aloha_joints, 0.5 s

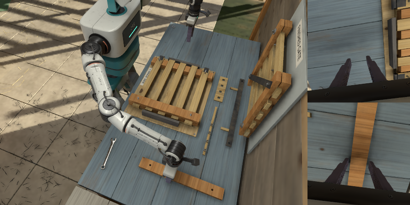R joints 80 50 -84 43 87 -84 -6, 556 -524 22, 1 0 -100, -1 -100 0, 64. L joints 86 71 -78 117 93 -98 45, 390 329 128, 0 0 -100, 0 -100 0, 48. Torso joints 362. Base. Camera 594 -849 1023, -21 55 -81, 93 36 0
[1.503, 1.243, -1.358, 2.039, 1.622, -1.712, 0.793, 0.38, 1.396, 0.876, -1.464, 0.756, 1.511, -1.465, -0.110, 0.50, 0.362, 0.000, 0.000, 0.000]

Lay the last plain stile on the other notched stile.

[1.503, 1.243, -1.358, 2.039, 1.622, -1.712, 0.793, 0.38, 1.383, 0.874, -1.460, 0.755, 1.510, -1.452, -0.111, 0.30, 0.362, 0.000, 0.000, 0.000]
